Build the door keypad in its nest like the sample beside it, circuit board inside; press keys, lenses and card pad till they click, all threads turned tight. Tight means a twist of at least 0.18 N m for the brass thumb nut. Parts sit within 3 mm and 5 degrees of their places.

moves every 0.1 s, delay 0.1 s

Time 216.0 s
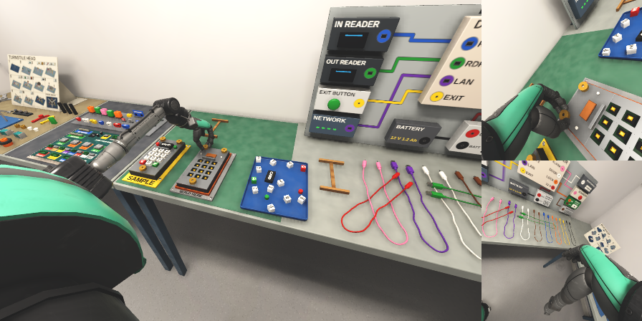C539 R619536232500600500579500561096t515488623i521606624m504606625r487607622l472604602e599540150 L460614412499600500432499427014t515467624i524439625m507438625r490457556l478458550e418569316

L499500501500537500500t501477491i497512496
L500499501500525501500t500489496i499506498m499507497
L500498500501507500500t499500500i500501500m500500501
L500497500501486500500t500501500i500499500m500499500
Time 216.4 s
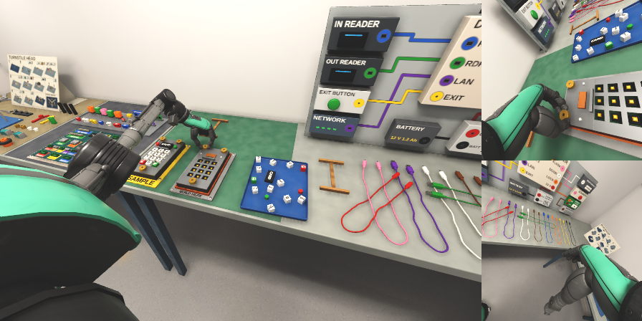C539 R619536232500600500579500561096t515488623i521606624m504606625r487607622l472604602e599540149 L460615411500600499405500470015t516468624i524439625m506438625r490457556l478458550e432563325

L499495499500470500500t500501500i500498500m501498500
L500493498500461500500t500501499i500497499m500498499
L502494498500455500500t500502500i500497500m500497500e472513477
L503497499500450499500t500504500i499495500m500496499r500501502l500501501e491523480
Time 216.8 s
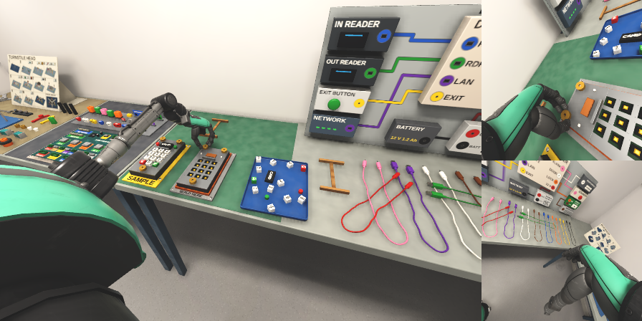C539 R619536232500600500579500561096t515488623i521606624m504606625r487607622l472604602e599540150 L460612411499600500427499432019t515470624i525436625m507435625r490457556l478458550e421568318

L502499500500447499500m500497500r500502506l501502505e504525486
L501501501500445499500t500503500r500502504l500502504
L500500501500443500500r500501507l501501506
L500500501500441500500r500501505
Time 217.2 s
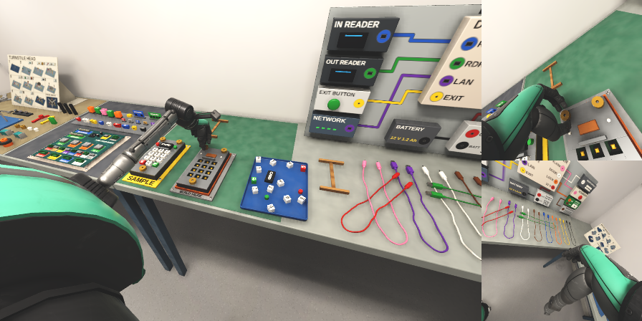C539 R619536232500600500579500561096t515488623i521606624m504606625r487607622l472604602e599540150 L460612411501600500496500400027t515474624i524432625m507432625r490459560l478460555e420577312

L500499502500440500500r500501505l501500504
L500499502499440500500r500500502l500500502
L501501501499443501500t500496501i500504501m500505500r500500501
L501504500499448501500t500491501i500509501l500500501
